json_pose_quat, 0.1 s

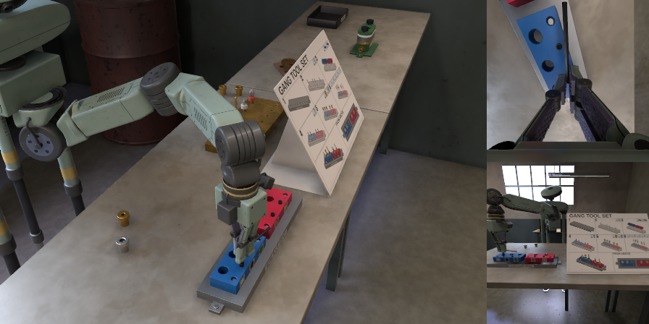R 830 -142 92, 0 -1 -100, 95 -31 0, 3. Base. Camera 1118 -765 767, -34 75 -56, 91 41 -1
{"arm": {"position": [0.830, -0.142, 0.092], "rotation": [0.003, 0.810, 0.586, -0.001], "gripper": 0.003}, "base": [0.000, 0.000, 0.000]}

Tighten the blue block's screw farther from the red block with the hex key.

{"arm": {"position": [0.832, -0.143, 0.089], "rotation": [0.003, 0.935, 0.354, -0.001], "gripper": 0.000}}
